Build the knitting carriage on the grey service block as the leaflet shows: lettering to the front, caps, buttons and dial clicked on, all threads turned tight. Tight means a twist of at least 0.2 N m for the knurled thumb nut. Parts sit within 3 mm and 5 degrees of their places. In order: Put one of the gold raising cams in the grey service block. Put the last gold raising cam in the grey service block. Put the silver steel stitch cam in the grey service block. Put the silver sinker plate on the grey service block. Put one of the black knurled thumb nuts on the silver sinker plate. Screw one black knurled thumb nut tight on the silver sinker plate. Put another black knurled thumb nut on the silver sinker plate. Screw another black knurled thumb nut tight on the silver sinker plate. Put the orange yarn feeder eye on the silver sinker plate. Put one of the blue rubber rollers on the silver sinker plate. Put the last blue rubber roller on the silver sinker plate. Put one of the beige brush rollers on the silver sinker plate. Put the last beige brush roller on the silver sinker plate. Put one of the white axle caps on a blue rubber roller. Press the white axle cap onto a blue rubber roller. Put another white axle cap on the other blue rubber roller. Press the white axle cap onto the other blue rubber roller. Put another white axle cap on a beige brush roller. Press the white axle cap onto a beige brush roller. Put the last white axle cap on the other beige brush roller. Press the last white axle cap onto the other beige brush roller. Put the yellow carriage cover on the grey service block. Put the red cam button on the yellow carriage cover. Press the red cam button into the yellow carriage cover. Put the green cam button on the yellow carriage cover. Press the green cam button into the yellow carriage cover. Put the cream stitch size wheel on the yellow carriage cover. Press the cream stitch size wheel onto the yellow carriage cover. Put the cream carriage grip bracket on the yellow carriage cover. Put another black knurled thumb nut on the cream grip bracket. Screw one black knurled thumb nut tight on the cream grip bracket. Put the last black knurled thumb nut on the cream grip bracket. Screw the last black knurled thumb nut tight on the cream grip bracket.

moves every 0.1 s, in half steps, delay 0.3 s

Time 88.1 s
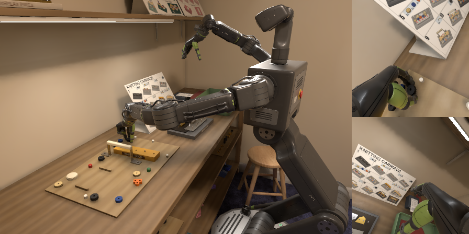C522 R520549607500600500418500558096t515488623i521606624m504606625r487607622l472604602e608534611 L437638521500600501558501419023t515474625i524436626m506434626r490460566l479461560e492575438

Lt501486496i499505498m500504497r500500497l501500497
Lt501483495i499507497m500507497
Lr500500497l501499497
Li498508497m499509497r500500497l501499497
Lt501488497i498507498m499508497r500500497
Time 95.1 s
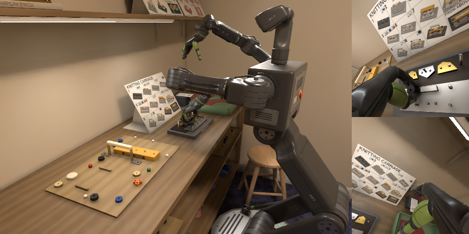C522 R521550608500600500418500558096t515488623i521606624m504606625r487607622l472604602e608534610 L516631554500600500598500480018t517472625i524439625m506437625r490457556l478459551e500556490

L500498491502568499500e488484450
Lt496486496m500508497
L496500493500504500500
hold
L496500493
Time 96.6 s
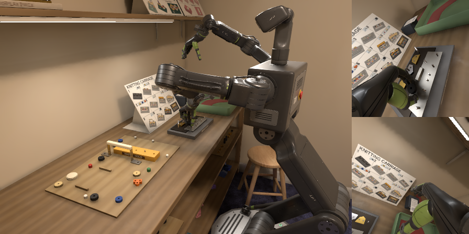C522 R520550607500600500418500558096t515488623i521606624m504606625r487607622l472604602e608534610 L516631553500600500542500409029t517475624i525432626m506430626r490457557l478459552e493549470

L504494503498412501500r500500502l500500502e516518566
L504494503499392503500r500500502l500500502
L502496503499390503500e537522591
L500500500498388501500r500500502
L500496500499388503500r500501501
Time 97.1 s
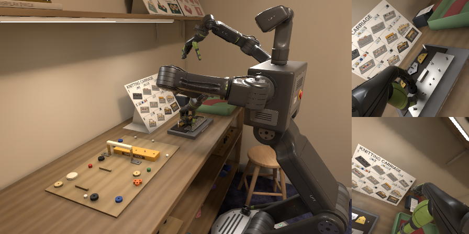C522 R520549607500600500418500558096t515488623i521606624m504606625r487607622l472604602e608534611 L516631553501600500570499429031t515476624i524430625m506430626r490459563l478460558e494551477

L501496497499386503500r500501501e542538571
L501500497498396501500
L502500499500436500500
L503500496500476500500
L500496496
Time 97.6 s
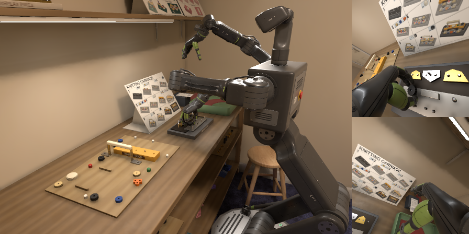C522 R521549608500600500418500558096t515488623i521606624m504606625r487607622l472604602e608534610 L516630553500600500597500526030t515476624i524430625m506430626r490460566l478461559e504560497

hold
Lt500495500i500505500m500505500
hold
hold
L501500497t501492498i499501499m500502498r500500499
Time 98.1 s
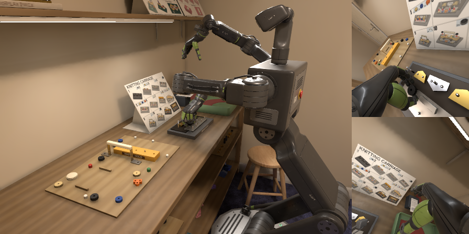C522 R520550607500600500418500558096t515488623i521606624m504606625r487607622l472604602e608534611 L516630553500600500585500552030t515476624i524430625m506430626r490460566l479461559e507563501

L501500497500508500500t501488497i499503499m500503498r500500497l500500497
L501498497500546500500t501491497i499501499m500502498l501500497
L498498497500588500500t501489497i500504499m500504499r500500497e471464461
L497498495502608499500t501484495i499507498m499507497r500500497l501499498
L500496496502614499500t501478492i499509497m499509496l501500498e458460429
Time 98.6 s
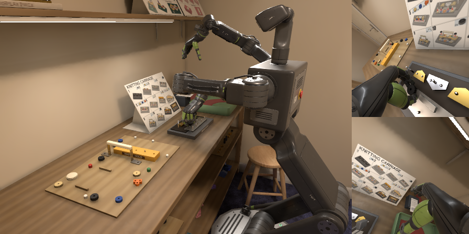C522 R521550608500600500418500558096t515488623i521606624m504606625r487607622l472604602e608534611 L517631554500600500587500550021t515471624i523435625m506435625r490460565l478461559e507563501

L500496496502614499500r500500497l500500498
L498496497503614501500t499478492i499510497m500510497r500500497l500500498e463470413
L498496497503612501500l500500498
L498496497503606501500r500499498l500499498e479476425
L499496498502568499500t498480494i499509498m500508497r500499498l500499498
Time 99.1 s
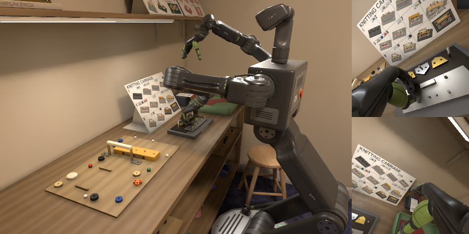C522 R520549607500600500418500558096t515488623i521606624m504606625r487607622l472604602e608533611 L517631553501600499591499459018t517470623i523436624m505436624r490460561l479460555e498554486

L499496498502524499500t498484495i499508498m500507497
Lt497486496i499507498m500506498r499499499l500499499
Lt497488497i499505499m501504499l500499499
Lt497494498i499502499m500502499r500499499
Lt500497500i500501500m500501500r501500500
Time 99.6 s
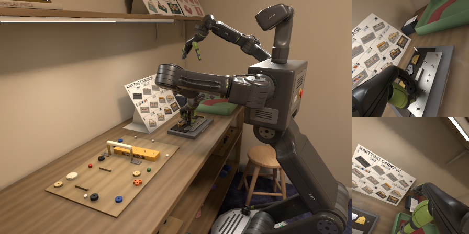C522 R520550607500600500418500558096t515488623i521606624m504606625r487607622l472604602e608533611 L516631553500600500542500409018t517470624i524436625m506436625r490459557l478459552e493549471

Lt501501500i500499500m499500500l500501501
Lt501503500i500497500m500497500
Li500497500
hold
Lt500502500r500501501
Lt499502500m500499500r499501504l501502503
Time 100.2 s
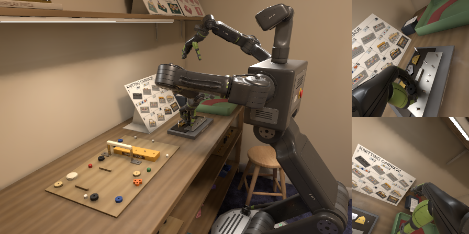C522 R520550608500600500418500558096t515488623i521606624m504606625r487607622l472604602e608533611 L516631554500600500543500409023t517473624i524434625m505435625r491459557l478459552e493549471

L502498499500492500500i500499500
L502496499498454501500m500499500r499500507l501501505
L502494499498412501500r500500505e516522562
L503496501500392500500r500500504l500500503e529520585
L503498501501388502500r500500502l500500502
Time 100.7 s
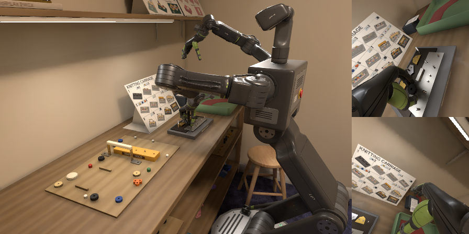C522 R520550607500600500418500558096t515488623i521606624m504606625r487607622l472604602e608533611 L516631553500600500549500413028t516475624i524432625m506432625r490460560l479461555e493549471

L502500499499386503500l500500502e542530587
L501498497498386501500
L501498497498388501500
L501496497498396501500e536534553
L501500497498434501500
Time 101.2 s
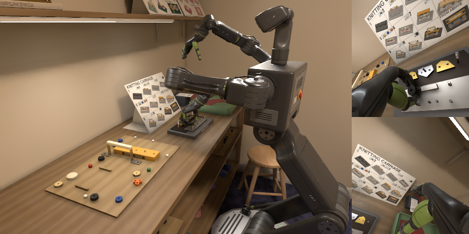C522 R520550608500600500418501558096t515488623i521606624m504606625r487607622l472604602e608534611 L516630554500600501600500494029t516475624i524431625m506431625r490460566l479461559e500555490

L501498497
L503500496500496500500
L501496497
hold
hold
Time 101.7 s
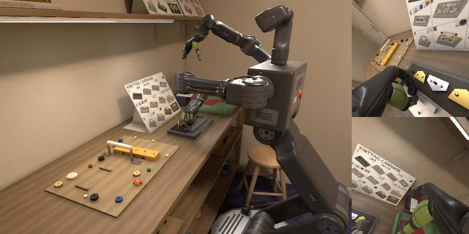C522 R520550608500600500418500558096t515488623i521606624m504606625r487607622l472604602e608534610 L516630553500600500585500552029t516475624i524431625m506431625r490460566l479461559e507563501

hold
L501500497t499496500i500504500m500504500
L501502497500508500500
L501502497500548500500t500496500
L501498497500588500500t501492498i499502499m500502499r500500499l500500499
L500498496500606500500t502481494i498506498m500507497r500500497l500500497e465460446
L500498496502612499500t502475491i498510497m500510495l501500497
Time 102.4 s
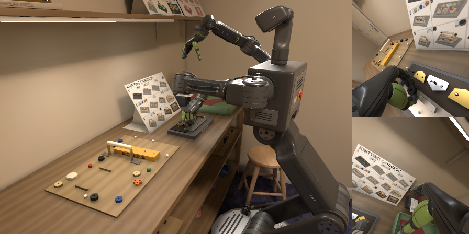C522 R520550608500600500418500558096t515488623i521606624m504606625r487607622l472604602e608534610 L516631554500600500586500550024t515473624i524434625m506434625r490460566l479461559e507563501

L500496496502614499500t500477492r500500497e461466421
L500496496500612500500t499477492i499510497m500511496r500500497l501499498
L498496497500612500500t498478492l501499498e467474413
L498496497502604499500t497480493i499509498m500510497r500500497l500500498
L498496497503564498500t496483494i499507498m500508497r500499497l500500498
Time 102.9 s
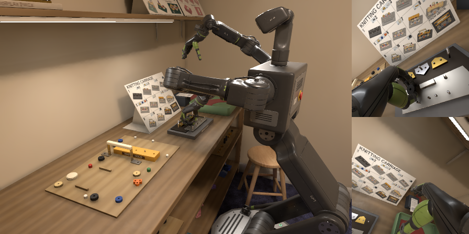C522 R521549608500600500418500558096t515488623i521606624m504606625r487607622l472604602e608534610 L517631554500600500591500459018t518469623i523437624m506436624r490460563l479461557e498554486

L498496497502524499500t496486496i499506499m500506498l500500498
Lt495489497i499504499m500505498r500499498l500499498
Lt496492498i499503499m500505499r500499498l500499498
L496496497t497494498i500502499m500503499
Lt500498500i500501500m500501500r500500501l500500501
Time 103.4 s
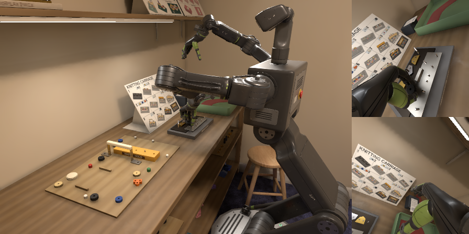C522 R520550607500600500418500558096t515488623i521606624m504606625r487607622l472604602e608534611 L517631554500600500542500409018t517469624i524437625m506435625r490459559l479460553e493550471

Lt501501500i500499500m500499500
Lt501503500i500497500m500497500
Li500497500l500501500
hold
Lt500501500
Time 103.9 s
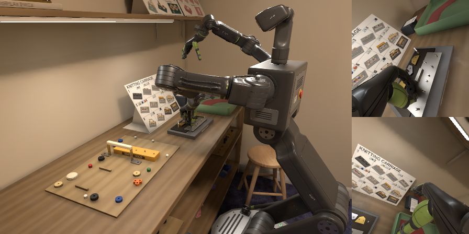C522 R520550608500600500418500558096t515488623i521606624m504606625r487607622l472604602e608534611 L517631554500600500542500409022t517471624i524435625m506433625r490459558l478459553e493550471

Lt499502500i500499500r500500502l501500502
L502498499500494500500i500499500r500500503l501500504
L502498499500454500500t498502500i500499500r500500504l501500503e509504532
L502496499500412500500i500499500r500500504l500500502
L503496501501392502500l500500502e525522582
L501496502499388503500
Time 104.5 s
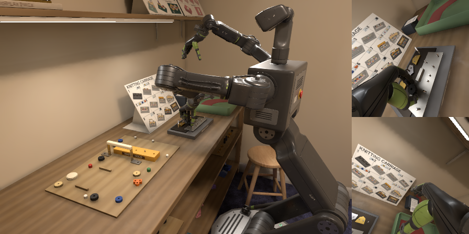C522 R520550607500600500418500558096t515488623i521606624m504606625r487607622l472604602e608534611 L516630554500600500544500410028t517474624i524432625m506431625r490459560l479460555e493550471

L500498500498386501500r500500502l500500502e543530589
L501500497498386501500
L501496497498386501500l500500501
L501496497498396501500r500501501e537532555
L503500496498434501500l500501501
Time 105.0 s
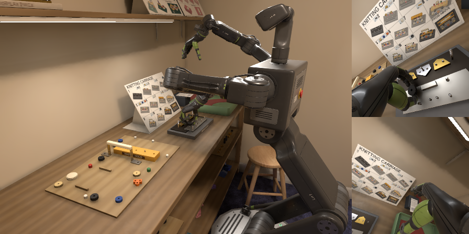C522 R520550608500600500418500558096t515488623i521606624m504606625r487607622l472604602e608534611 L516630554501600500599500483029t515476624i524431625m506431625r490459564l479460558e500556490

L501498497
hold
hold
L501498497t500496500i500504500m500504500
L502502499500508500500
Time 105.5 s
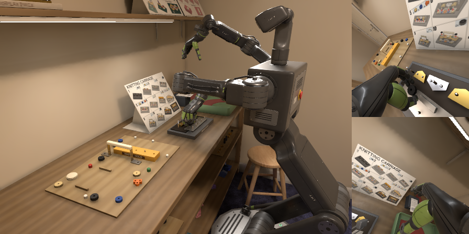C522 R520550608500600500418500558096t515488623i521606624m504606625r487607622l472604602e608534610 L516630554500600500585500552029t515476624i524431625m506431625r490460566l478461559e507563501

L502502499500546500500t500496500i500504500m500504500
L501500497502588499500t500493498i499502499m500503498r500500499l501500499
L500498496502608499500t501483495i499506498m500507497r500500497l501499497e460464440
L500496496502612499500t501476492i498509497m500510496
L500496496502614499500t501477492i499509497m500510496r500500497l501500497e461464421
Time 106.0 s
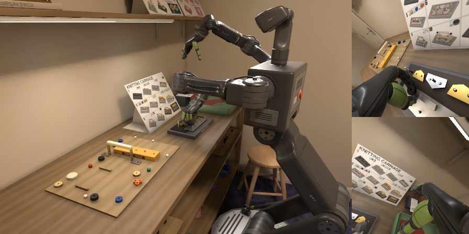C522 R521550608500600500418500558096t515488623i521606624m504606625r487607622l472604602e608534610 L516631554500600499592500539023t515473624i524435625m506434625r490460566l478461560e506562500

L501496497503612501500t500478492r500500497l500500498
L499496498503612501500i499510497m499511496l500500498e470474414
L499496498502606499500t499481494i499509498m500510497r500500497l500500498
L499494498502566499500t499483494i499507498m500509497r500500497l500499498
Lt498485495i499507498m500507497l500499498
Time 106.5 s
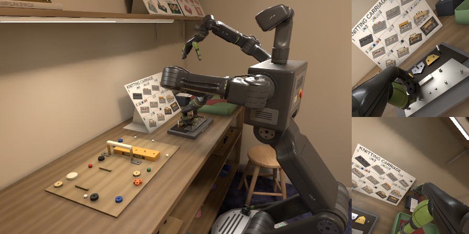C522 R520550608500600500418500558096t515488623i521606624m504606625r487607622l472604602e608534611 L517631554500600500581500441018t517470624i523437624m506436624r491460562l479461556e496553481

Lt498489497i499505499m500506498r500499497l500499498
Lt497491498i499503500m500504499l500499498
L499496498t498494498i499502499m500503499
Lt500497499i500501499m500501499r500500501l500500501
Lt501500500i500499500m500499500
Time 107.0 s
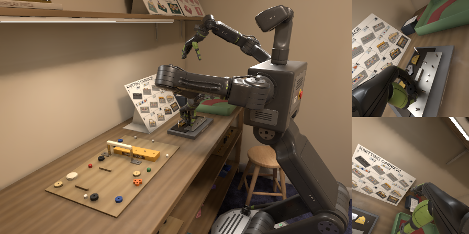C522 R520550608500600500418500558096t515488623i521606624m504606625r487607622l472604602e608534611 L516631554500600500543500410019t517470624i524437625m506436625r491460558l479460553e493550471

L499496498500502500500t501502500i500497500m500497500
Lt500503500i500496500m500497500r500501501
hold
Li500499500
Lt499501500m500499500r500500502l501501502
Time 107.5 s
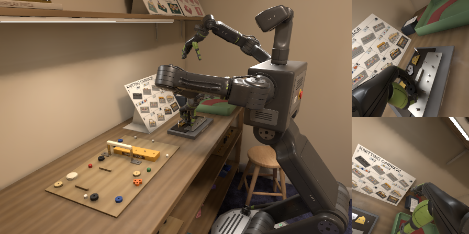C522 R520550608500600500418500558096t515488623i521606624m504606625r487607622l472604602e608534611 L516630554500600500542500409024t517473624i524434625m506434625r491460558l478459553e493550470

L502498499500492500500i500499500m500499500l501502503
L502498499500452500500r499499504e507510533
L503496498498412501500t499501500r499499504l500501503
L503496501498392501500e526522584
L502498499499388503500r500500502l500500502
L500498500499388503500r500500502l500500502e542530587
